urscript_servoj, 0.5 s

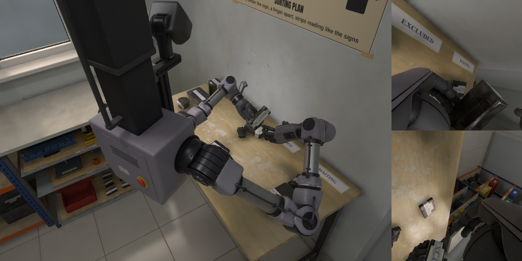R joints 21 49 115 112 -87 -146, 488 -244 277, 64 71 -29, -75 52 -40, 68, tips 15 5 124, 24 89 125, 5 89 125, -15 89 122, -37 89 109. L joints 51 -18 56 59 -104 60, 553 -124 235, -68 -73 10, -42 49 77, 40, tips 16 -19 124, 23 -74 126, 5 -73 125, -13 -73 122, -33 -68 109. Torso joints 390. Base. Camera -383 -558 1075, 56 50 -66, 60 -80 -9
servoj([0.3593, 0.8568, 2.0045, 1.9573, -1.5170, -2.5548]) # right
rq_move(73) # right
set_thumb([0.015, 0.005, 0.124]) # right
set_index([0.024, 0.089, 0.125]) # right
set_middle([0.005, 0.089, 0.125]) # right
set_ring([-0.015, 0.089, 0.122]) # right
set_little([-0.037, 0.089, 0.109]) # right
servoj([0.8868, -0.3075, 0.9722, 1.0227, -1.8116, 1.0497]) # left
rq_move(149) # left
set_thumb([0.016, -0.019, 0.124]) # left
set_index([0.023, -0.074, 0.126]) # left
set_middle([0.005, -0.073, 0.125]) # left
set_ring([-0.013, -0.073, 0.122]) # left
set_little([-0.033, -0.068, 0.109]) # left
set_torso([0.390])
set_base([0.000, 0.000, 0.0000])

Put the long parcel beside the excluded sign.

servoj([0.4300, 0.8125, 1.9408, 1.9619, -1.6335, -2.6618]) # right
set_thumb([0.014, 0.005, 0.124]) # right
servoj([0.8490, -0.3398, 0.9998, 1.0926, -1.7409, 1.2182]) # left
rq_move(187) # left
set_thumb([0.017, -0.034, 0.122]) # left
set_index([0.022, -0.065, 0.123]) # left
set_middle([0.005, -0.069, 0.124]) # left
set_ring([-0.013, -0.071, 0.121]) # left
